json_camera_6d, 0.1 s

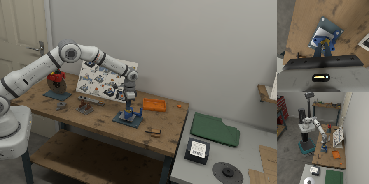R -66 95 1400, -10 88 47, -27 -48 83, 10. Base. Camera 852, 10 -88 -47
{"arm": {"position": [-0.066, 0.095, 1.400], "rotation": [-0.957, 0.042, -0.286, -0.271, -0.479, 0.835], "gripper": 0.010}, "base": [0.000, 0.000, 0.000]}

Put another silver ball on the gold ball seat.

{"arm": {"position": [-0.066, 0.099, 1.403], "rotation": [-0.957, 0.042, -0.286, -0.270, -0.479, 0.835], "gripper": 0.000}, "base": [0.000, 0.000, 0.000]}
